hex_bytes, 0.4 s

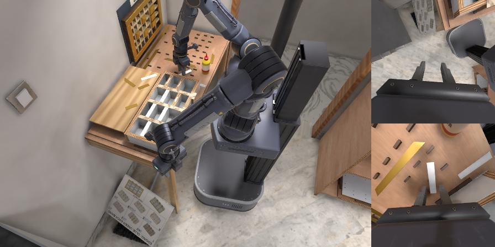R -37 1010 1058, 0 100 0, 52 0 -86, 31. L -62 827 363, 0 100 1, 72 -1 69, 40. Base. Camera 1879, -1 83 56, 100 2 0

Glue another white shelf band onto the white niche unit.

8027FB8AF800800800B7B800800800800800800A38800800800
